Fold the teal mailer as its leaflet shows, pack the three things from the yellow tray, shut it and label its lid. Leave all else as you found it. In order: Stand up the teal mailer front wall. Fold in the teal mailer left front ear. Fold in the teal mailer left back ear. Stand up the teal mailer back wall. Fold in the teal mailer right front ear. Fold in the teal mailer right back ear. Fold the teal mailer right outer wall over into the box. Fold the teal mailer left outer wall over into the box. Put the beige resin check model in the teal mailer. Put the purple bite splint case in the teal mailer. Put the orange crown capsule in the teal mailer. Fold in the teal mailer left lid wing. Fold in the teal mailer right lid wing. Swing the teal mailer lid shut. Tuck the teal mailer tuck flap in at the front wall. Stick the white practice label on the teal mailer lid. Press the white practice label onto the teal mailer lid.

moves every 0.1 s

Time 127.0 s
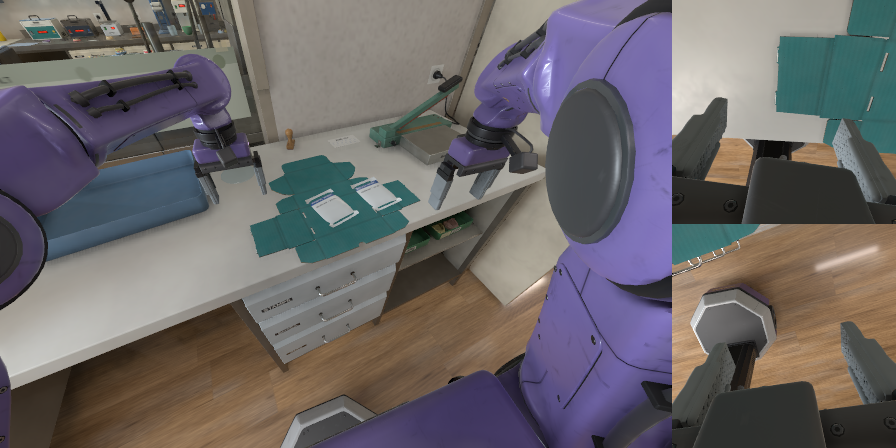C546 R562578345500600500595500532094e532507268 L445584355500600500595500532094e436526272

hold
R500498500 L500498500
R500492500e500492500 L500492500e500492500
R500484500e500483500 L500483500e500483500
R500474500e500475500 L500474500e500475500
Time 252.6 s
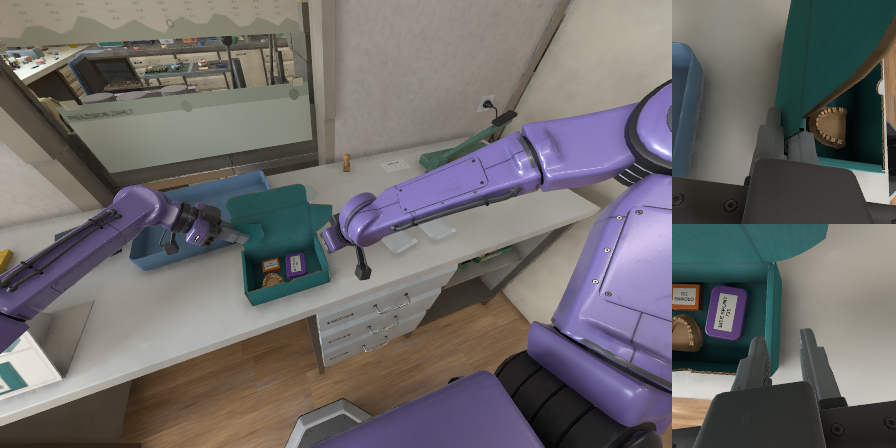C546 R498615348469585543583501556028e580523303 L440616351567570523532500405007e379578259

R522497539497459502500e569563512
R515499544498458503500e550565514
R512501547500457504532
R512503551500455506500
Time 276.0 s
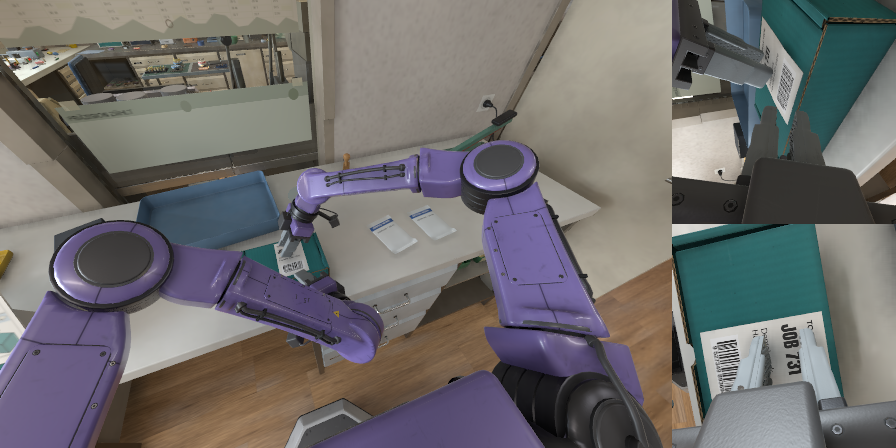C546 R463628349455588485468500595028e560551326 L477624326443540572514591460014e439555288

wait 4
L500501501
hold
hold
L499500501
hold
L499500501
L497500500498500499500
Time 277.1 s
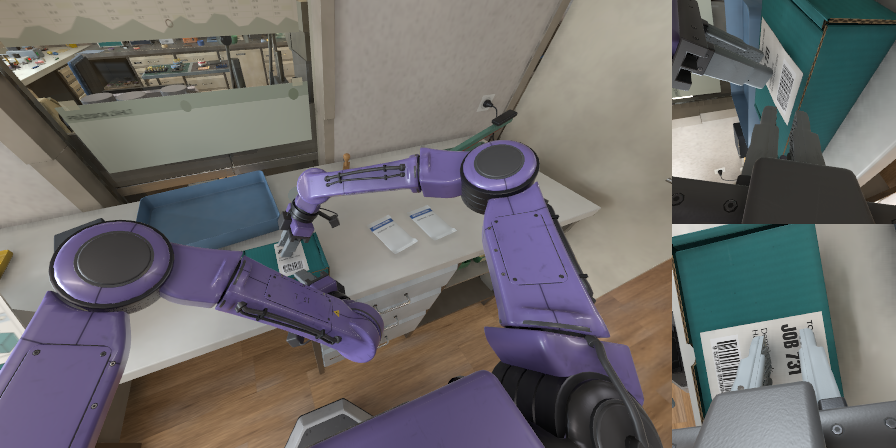C546 R463628349455588485468500595028e560551326 L477624326443540571514591460014e439555288

R500499500 L482496494488500496500e462502498
R501493497 L464491488476500492500e428505492
R504490486 L449487483467500489500e404509482
R507489474 L443486481464500487500e404514472
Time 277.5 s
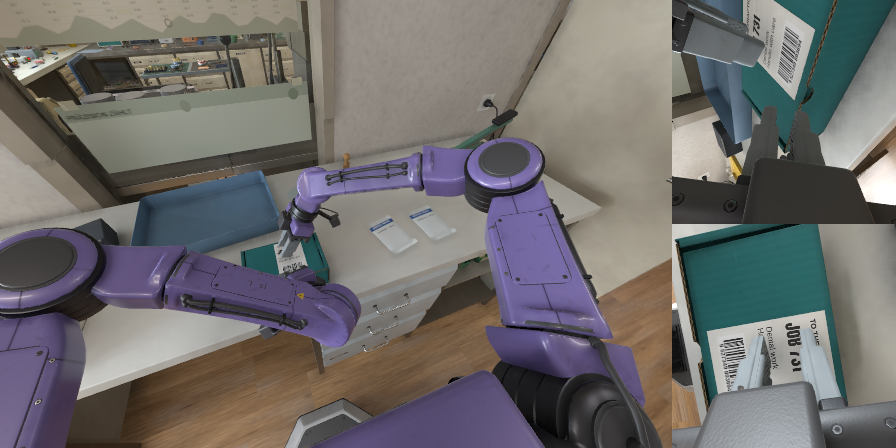C546 R464626347455588485468500595028e561550325 L466621322448562558521576438014e421556285

R511494465 L442486480464500488500e413515464
R513499466 L442486481465500488500e425515459
R510508477 L442487482465500489500e437512457
R505514488 L441489483465499488500e449509458
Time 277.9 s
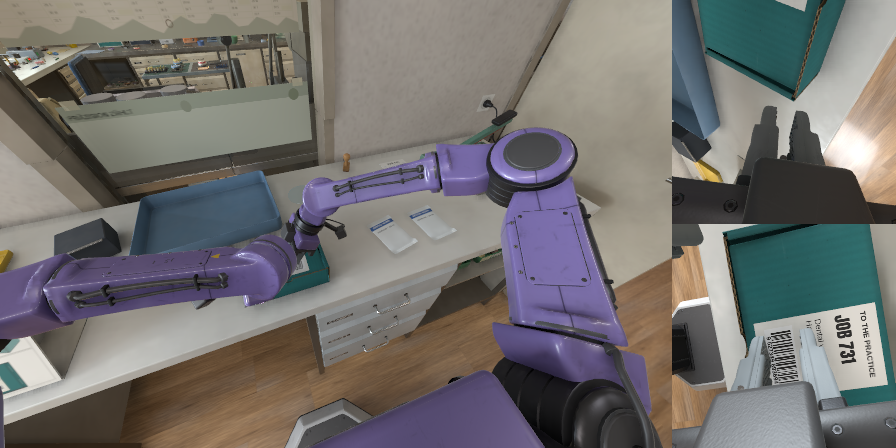C546 R467626337455588485468499595028e566545323 L447617316458586528529542414014e394561274

R501514497 L440488484465499488500e460504461
L443488485467499489500e470499466
L461490489476500492500e482498478
L480495493
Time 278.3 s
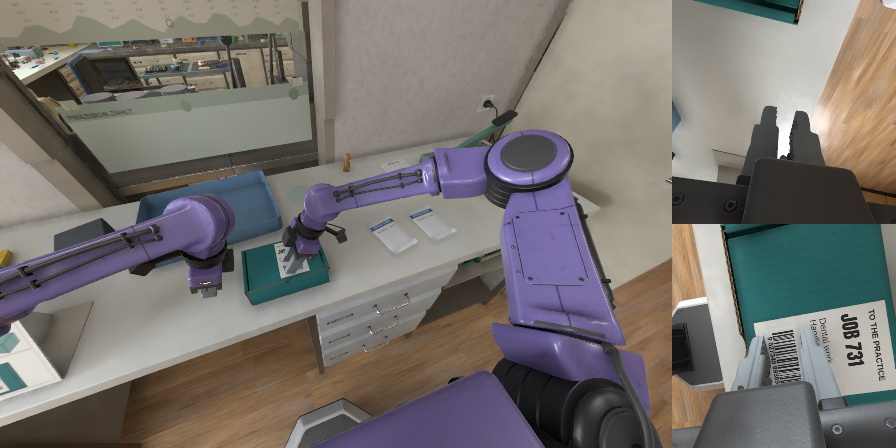C546 R468628337455588485468500595028e566546323 L431613312468595498532509406014e383562261

hold
L499500500
hold
hold
R500497500
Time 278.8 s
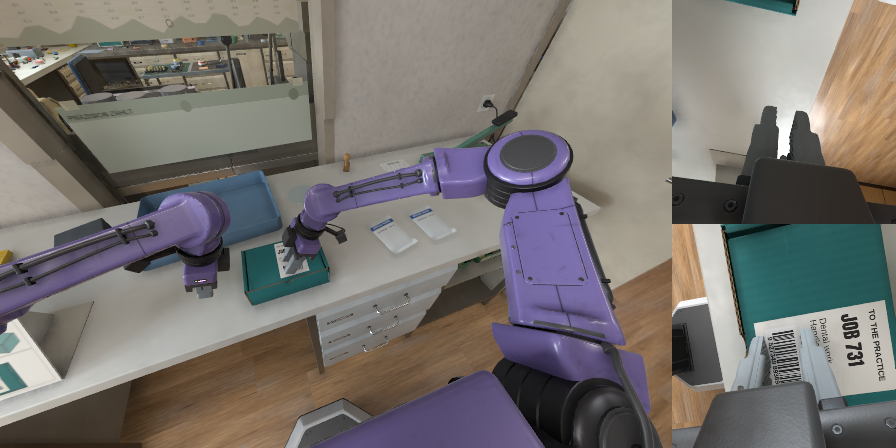C546 R468628337455588485468499595028e566546323 L429613311469595495532505405014e382562261

R500491500
R500479500e504494497
R504470501500500500532e510491494
R523466506e527491490
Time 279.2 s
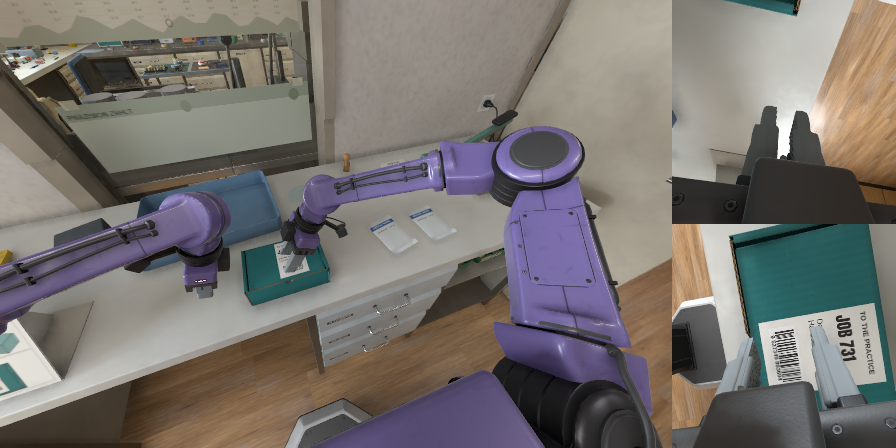C546 R468622337455588485468500595059e568545322 L429613311469595495532505406014e382562261

R547469512e545496486
R565471518e559501481
R573473520e562506477
R574474520e559509474
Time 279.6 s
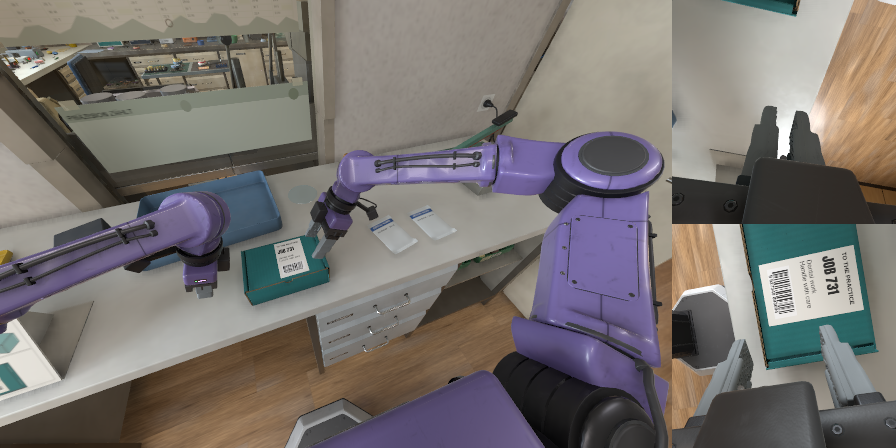C546 R488612342455588485468499595060e584544316 L429613311469595495532505406014e382562261

R569475518e551511474
R549482512
hold
R508498502
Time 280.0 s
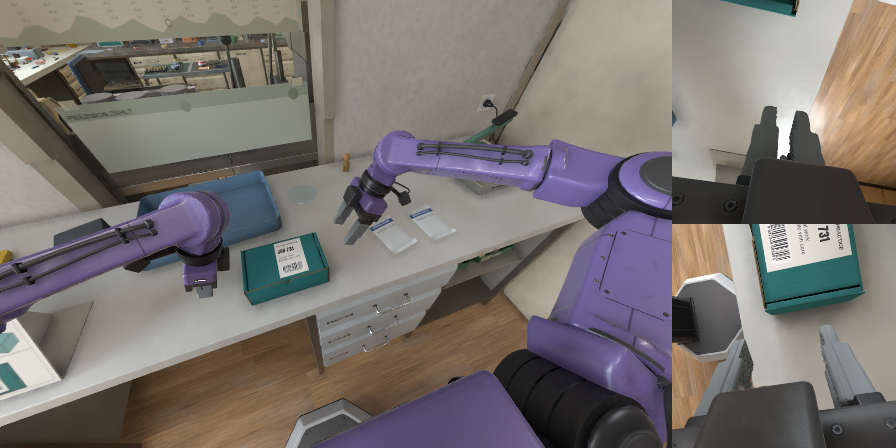C546 R503606346455588485468499595060e598547309 L429613311469595495532505406014e382562261

hold
hold
hold
hold
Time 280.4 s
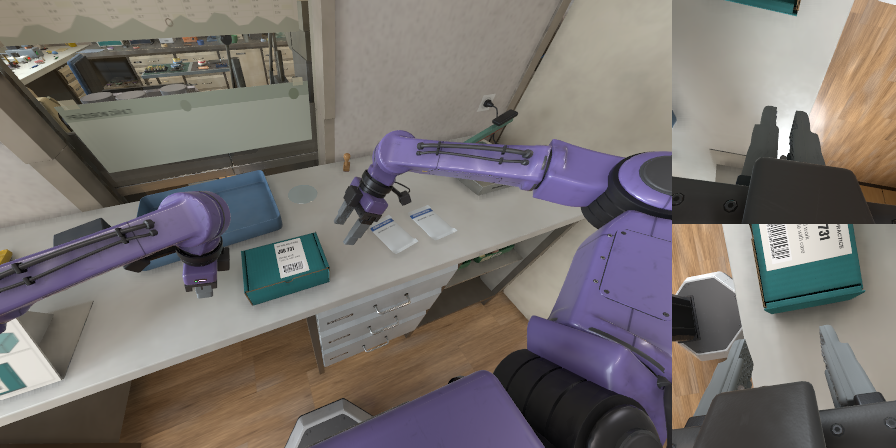C546 R504606346455588485468500595060e598547309 L429613311469595495532505406014e382562261

hold
R501500500
L500500500
R501500499
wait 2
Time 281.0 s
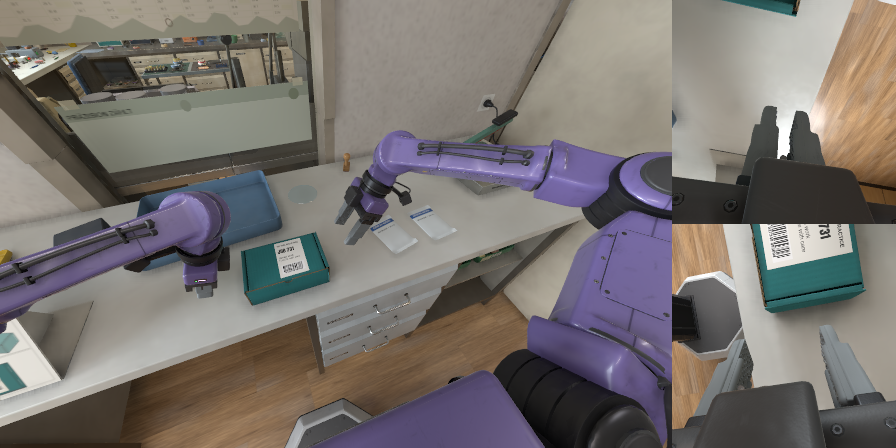C546 R504606346455588485468500595060e599547309 L430613311469595495532505406014e382562261

hold
hold
hold
hold
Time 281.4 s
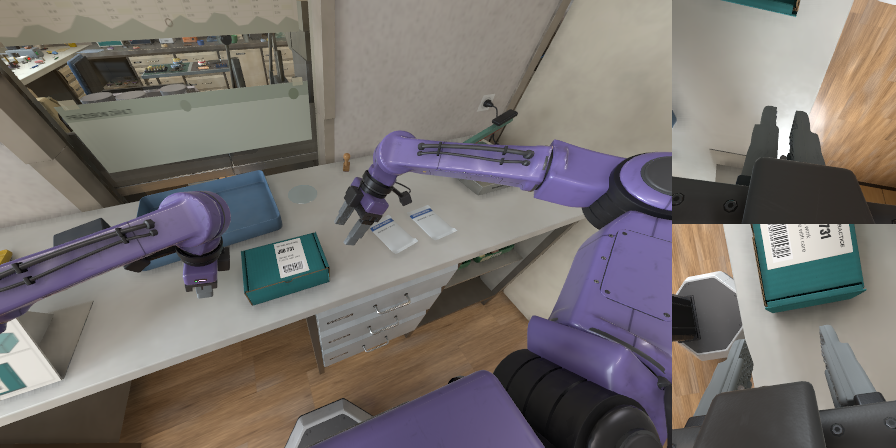C546 R504606346455588485468500595060e599547309 L430613311469595495532505406014e382562261

hold
hold
hold
hold
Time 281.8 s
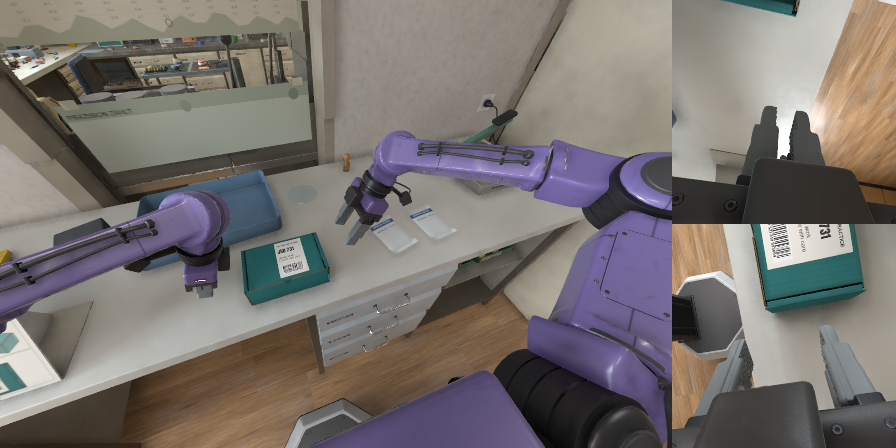C546 R504606346455588485468500595060e598547309 L430613311469595495532505406014e382562261

done
